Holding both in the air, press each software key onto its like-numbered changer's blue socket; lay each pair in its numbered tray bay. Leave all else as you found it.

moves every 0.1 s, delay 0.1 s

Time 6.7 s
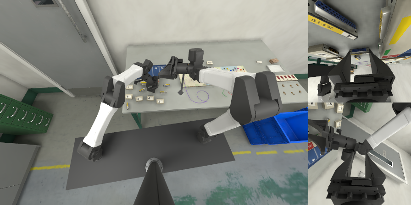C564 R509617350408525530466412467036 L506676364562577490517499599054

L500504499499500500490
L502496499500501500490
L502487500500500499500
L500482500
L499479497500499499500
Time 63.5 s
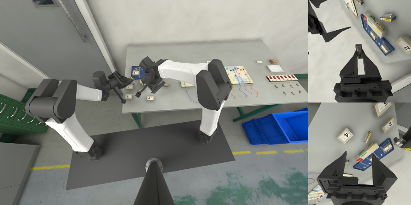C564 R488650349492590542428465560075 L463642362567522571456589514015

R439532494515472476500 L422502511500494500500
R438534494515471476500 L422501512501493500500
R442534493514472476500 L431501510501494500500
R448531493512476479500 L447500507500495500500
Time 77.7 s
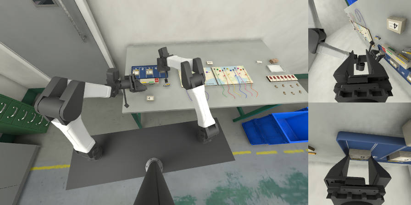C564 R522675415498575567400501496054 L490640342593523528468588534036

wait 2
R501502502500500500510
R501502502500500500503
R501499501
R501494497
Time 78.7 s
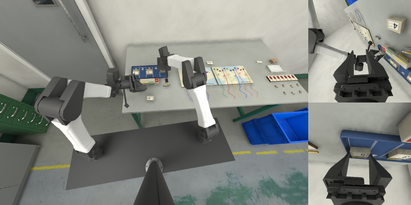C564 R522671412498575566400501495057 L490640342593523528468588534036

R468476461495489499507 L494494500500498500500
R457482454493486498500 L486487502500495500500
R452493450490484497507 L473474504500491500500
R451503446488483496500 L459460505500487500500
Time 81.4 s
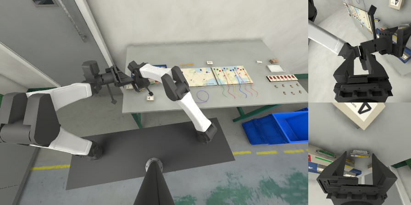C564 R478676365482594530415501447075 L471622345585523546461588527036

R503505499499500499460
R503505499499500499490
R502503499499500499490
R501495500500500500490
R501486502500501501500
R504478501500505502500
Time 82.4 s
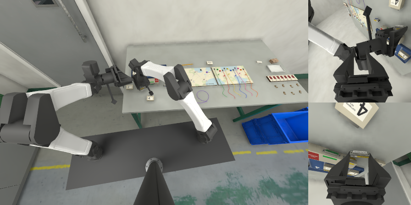C564 R480671364483594530412499453054 L471622345585523546461588527036

R535474492494544514500 L500497501
R537476490493546515500 L507502500500499500500
R537477490493546515500 L516509501
R536478490494545514500 L531517502499498500500
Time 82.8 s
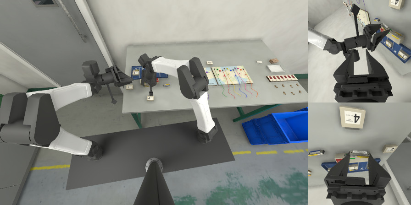C564 R490662362483593533401483498054 L472622345585524546461588527036

R535477490494544514500 L545524503499496499500
R536477490494544514500 L558529506499494498500
R538477490493545514500 L568532508499493498500
R538477490493546514500 L568531509499493498500
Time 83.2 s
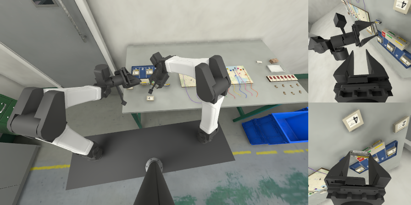C564 R504654358487593534422469554054 L485628347584523550461588525036

R534478489493543513500 L560528507499494499500
R522481488495534511500 L545520506500495499500
R509484489497525507500 L532513504
R500488493499515505500 L519507502
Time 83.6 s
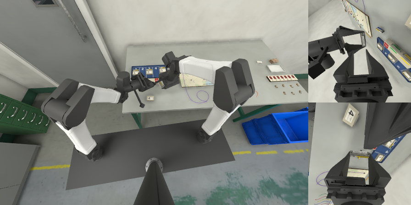C564 R515646354490594533463465586054 L506638349580522556460589521036

R494490496
hold
R496496498
hold
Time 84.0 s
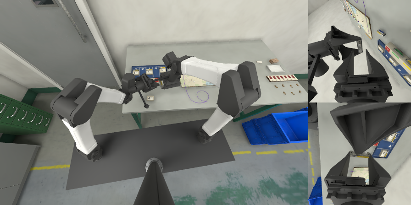C564 R514644353490594533476466591054 L510640349579522557460589521036

hold
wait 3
L503501503500499500500
L505502504499499500496
L508503506499499500500
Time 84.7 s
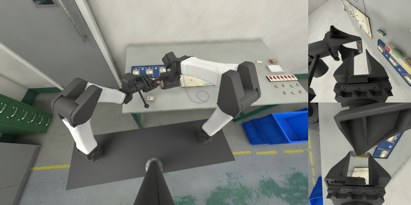C564 R514644352490594533476466591054 L510640350579522557460589521036

L510504507499499500500
L511504507
L511505506
L510505505
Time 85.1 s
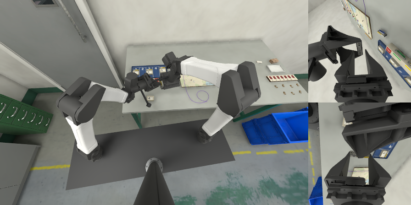C564 R514644352490594533476466591054 L513641351579522558460589520032

L508505503
L505504502
hold
hold
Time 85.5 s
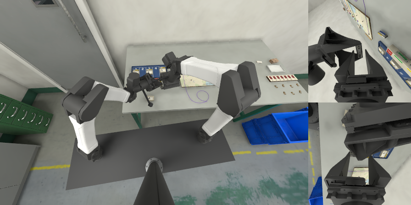C564 R514644352490594533476466591054 L516642352579522558460589520032

L502501500499500500468
hold
L501502501
hold
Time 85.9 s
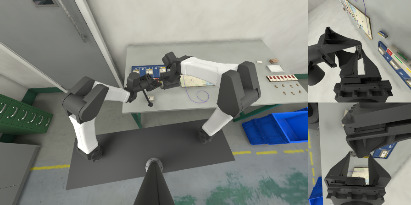C564 R514644352490594533476466591054 L516642353579522558460589520015

hold
hold
R499496501501500500521
hold
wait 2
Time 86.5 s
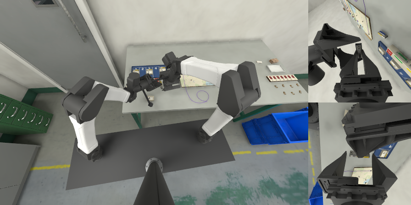C564 R514644352490594533476466591075 L516642353579522558460589520015

R499493501
R499487499
R499483496502498499500 L495501501500500500500
R499481493503495497500 L483499503501500500500
R495492491505487492500 L466498504501501500500
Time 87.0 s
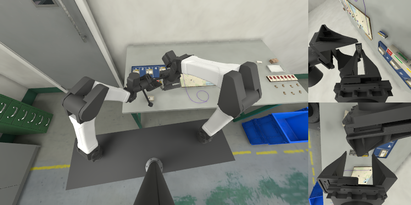C564 R514641352490594533475465591075 L515642353579522558460589520015

R489512490507478485500 L445497507501502500500
R482529489511469478500 L432496508501503500500
R477541490513462473500 L428496508
R474546490515458471500 L428496507502503500500
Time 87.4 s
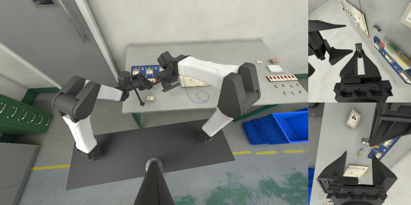C564 R510643349496592539452464580075 L500642355579523556460589521015

R474546490515458470500 L429495509502504500500
R475544490515459471500 L436496508
R475543490514460472500 L448498506501503500500
R479538491512466476500 L465498504
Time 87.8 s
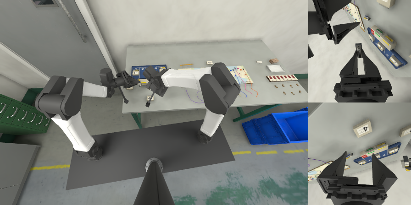C564 R501657346503583555411477539075 L476642358581523554460589523015

R484530493509474481500 L481497503501501500500
R490520495506483488500
hold
R499506498501496497500
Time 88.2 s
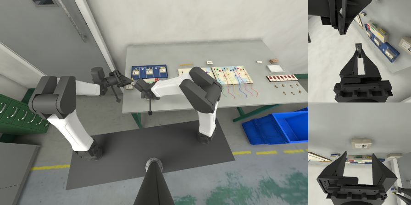C564 R495668344501576565400497505075 L467642359582522553460589524015

hold
hold
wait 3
R501508499
R501512499
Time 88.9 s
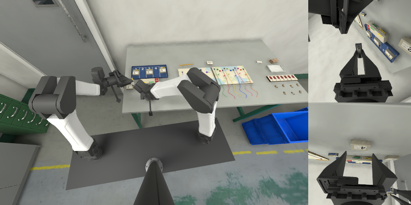C564 R494668343500575566400499502075 L467642359582522553460589524015

R502516499
R502517499500501499500
R501517499
R500514500
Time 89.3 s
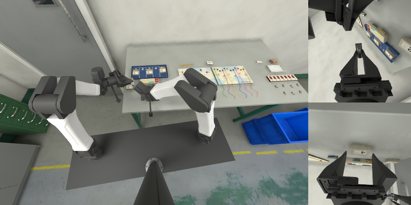C564 R494673343501575566400499502075 L467642359582522553460589524015

R501510500
R501506500500500500460
R501503499500500500460
R500503498500500499460
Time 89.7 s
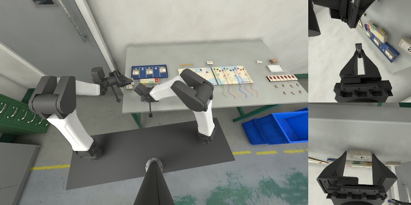C564 R494676344501575566400499503066 L467642359582522553460589524015

R501503498500500499490
R501501500500500499490
R499493500500499500490
R498484501500498501500
R501476501498493501500
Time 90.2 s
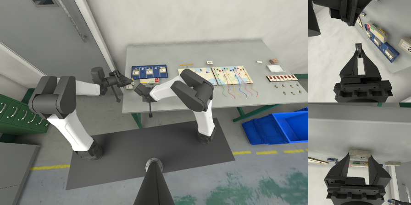C564 R494675343501575566400499503054 L467642359582522553460589524015

R505471501496487501500
R509472502494478502500
R512475502494470502500 L501499500
R514479501496463503500 L507498496501503500500
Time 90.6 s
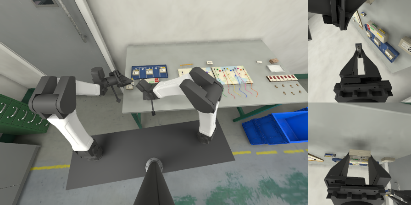C564 R496668344492578562401498489054 L467642359582522553460589524015

R515481500499460504500 L514498491501504500500
R515481499504458505500 L526498485501507500500
R514480499509458507500 L536498479501510500500
R514479500514459508500 L546497474501513500500
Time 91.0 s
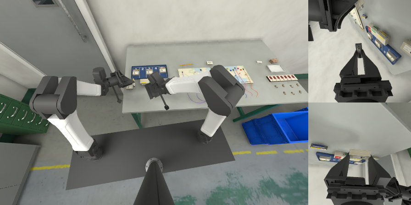C564 R500662344467580551412495452054 L470642358583522551461589525015

R514479500518460509500 L553497470501515500500
R514479500523461509500 L553499471501515500500
R513479500526464509500 L547500475501513500500
R512480499528466510500 L535501482501510500500
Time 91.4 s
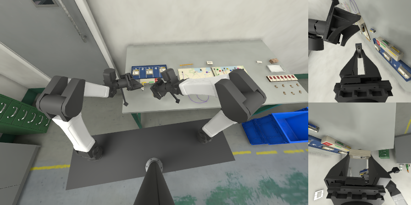C564 R505656343439569539445499416054 L485642349590522538465589530015

R510480499528469510500 L525501488500507501500
R503482498524475508500 L514502493500504501500
R495483498518482506500
R489487500511490504500
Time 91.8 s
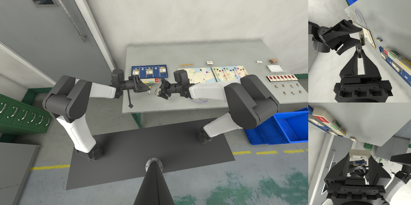C564 R509650343418549529483527405054 L497642342594522527469588535015

R489491502
R491494501
R493496501
hold
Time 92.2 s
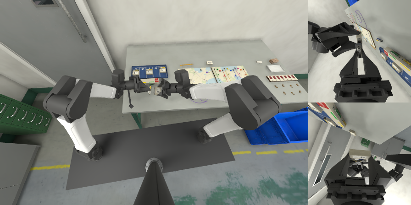C564 R507647342414544526490534407054 L497642342594523527469589534015

hold
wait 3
R496494503
R494491502502501501500
R492490501
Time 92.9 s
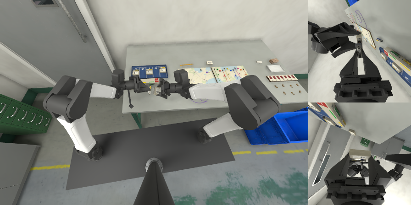C564 R506647342414544525490534407054 L497642342594523527469589534015

R491490501502501501500
R491492501
R491494501
R492495502501500501500
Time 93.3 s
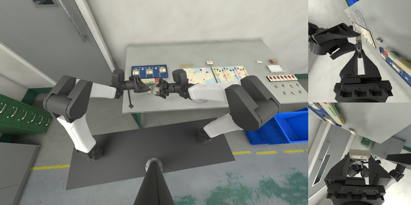C564 R504646342414544526489535407054 L497642342594523527469589534015

R493495503
hold
hold
hold
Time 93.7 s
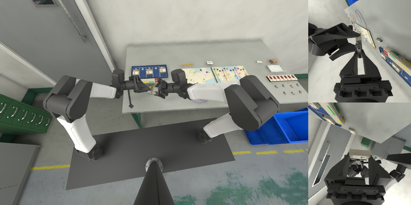C564 R503645342414545526489534407054 L497642342594523527469588534015

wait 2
R484480501506495506500 L506504496499502500500
R472462499511490512500 L511507491498504501500
R458439494517483519500 L517512484496505502500
R444415487524475527500 L523517477494507502500
R432391477531467534500 L529521470493509503500
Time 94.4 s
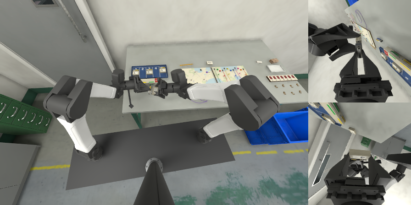C564 R502644342414543526490535407054 L498642342594523526469589534015

R423368466537460540500 L535526463491511504500
R418350455543453545500 L539531456489513505500
R414335446548448549500 L542535450488514506500
R413329441550445551500 L543537448488515506500
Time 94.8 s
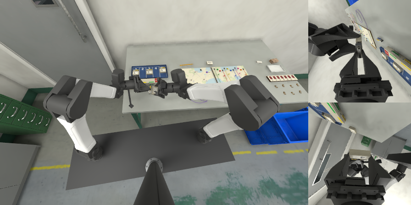C564 R500643341412541525491536407054 L499642341594522525470589535015

R415326439551445551500 L543537448
R415325439552444552500 L543538448487515507500
R417330442550446550500 L541536450488514507500
R427358459541457542500 L534531460490511505500
R440392477530468532500 L525524472492508504500
R457428490520480522500 L516517483495505503500
R477463499510491511500 L506510493497502502500
R500494502502500500500 L498504502499499501500
R520519503495507492500 L491498509501497500500
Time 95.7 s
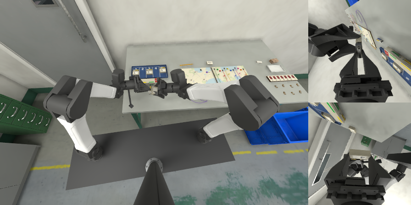C564 R501644341413543526489535407054 L498642342594522526469588535015

R524524502493508490500 L490497510501497499500
R521521502494507491500 L491497509
R509509501497503496500 L496498504501499500500
R500498501501500500500 L500500501501500500500
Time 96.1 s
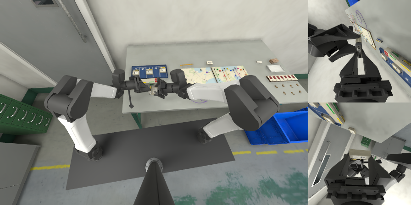C564 R502645342414545527489534407054 L497642342594522527469589534015

R498496502501499501500 L500500500500500500500
hold
hold
L500500501500500500521
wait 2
L499500501
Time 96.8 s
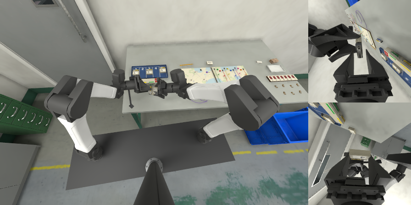C564 R502645342415545527489534407054 L497643342594522527469589534036

L499500501
R502497503502500501500 L495498500
R506498504 L490496500
R510499505500503501500 L485494500
R511499509498506500500 L483493499
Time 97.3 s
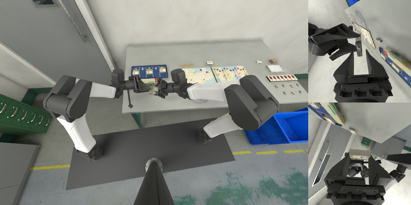C564 R503645342415544527489535407054 L496642343594523527469589534036

R508495521495514501500 L485493498
R504491534492522501500 L488494498
R499491547490530502500 L492496498
R497496555488535502500
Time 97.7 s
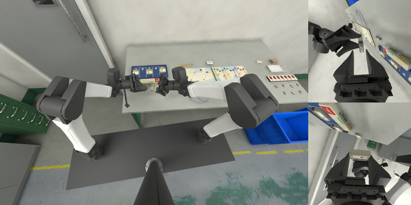C564 R506645349421547538472527408054 L491640342594522527469589534036

R498505556487538502500
R498512554486537501500
R499517554486538501500
R499520557486539501500
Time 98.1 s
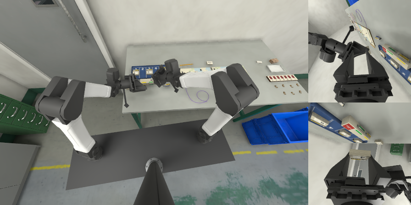C564 R506647366439554559438514423054 L490640342594523527469589534036

R502523559486541501500
R505527559486541501500
R504533554487539500500
R504538547488534500500
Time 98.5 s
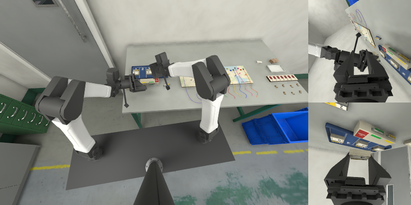C564 R507655385470565570409503459054 L490640342594523527469589534036

R504535537491527500500
R504529527493520500500
R503517516496512500500
R501507509
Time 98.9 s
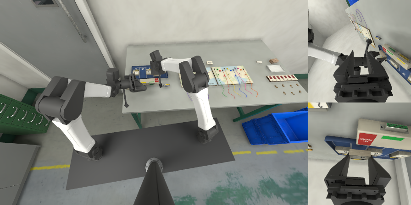C564 R509668399495574567400500493054 L490640342594523527469589534036

R500501505500503500500
hold
hold
hold
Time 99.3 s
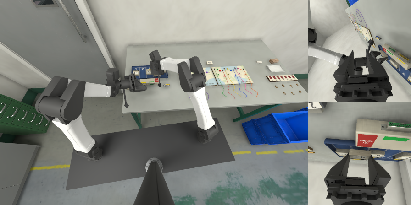C564 R509669400498575566400500496054 L490640342594523527469589534036

hold
R500501505
R499504507501500499500
R499507508
R500508509
R499508508
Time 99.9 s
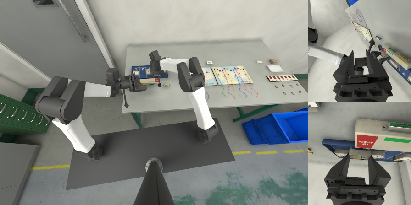C564 R508671401498575566400501496054 L490640342594523527469589534036

R499508508502500500505
R500507507
R500505507
hold
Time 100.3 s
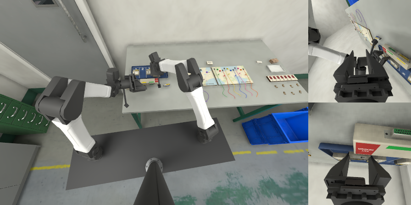C564 R508674402498575566400501496054 L490640342594523527469589534036

hold
hold
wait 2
R501502503500501500510
R501502503500501500506
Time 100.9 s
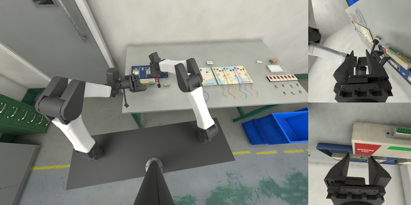C564 R508674403497575567400501496054 L490640342594523527469589534036

hold
hold
R502499499
R501494497500500500500
R502488493
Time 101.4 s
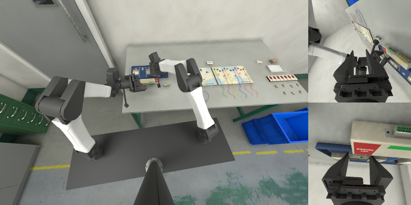C564 R507674403497574567400500496060 L490640342594523527469589534036

R501480489500500500500
R504475484499499500500
R510473478497497500500
R521478470493495499503
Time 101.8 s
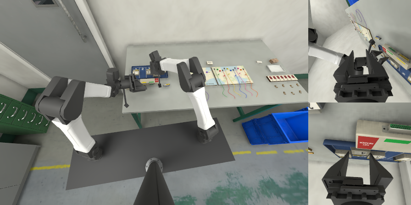C564 R509669399497575566400500495060 L490640342594523527469589534036

R530487461489493498500
R540498457486492497506
R545507455484491497500
R540511460485492498506
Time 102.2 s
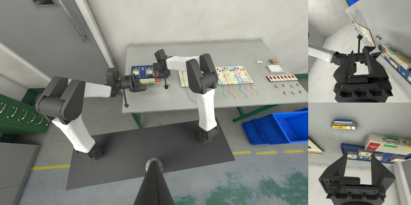C564 R519665387494583555401502487069 L490640342594523527469589534036

R530510469489494499500
R518507480493496499500
hold
hold
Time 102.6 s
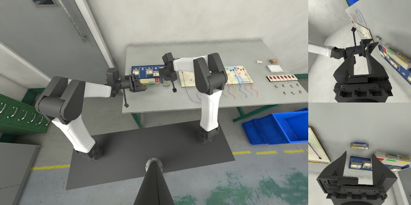C563 R528669377492590544402501480075 L490640342594523527469589534036

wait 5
R501504499
R501512499499499500500
R500516499
R500519499
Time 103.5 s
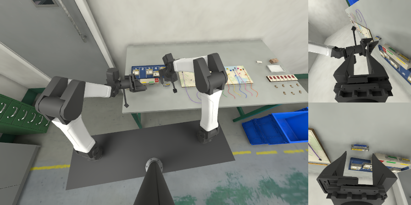C564 R529671376492590543402501480075 L490640342594523527469589534036

R501519498
R502517498
hold
R500506499499500500460
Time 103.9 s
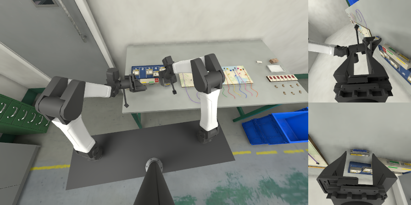C564 R529676376492590543402502480075 L490640342594523527469589534036

R500503499499500500460
R501503500499500500460
R500503499499499500490
R500501500499499500490
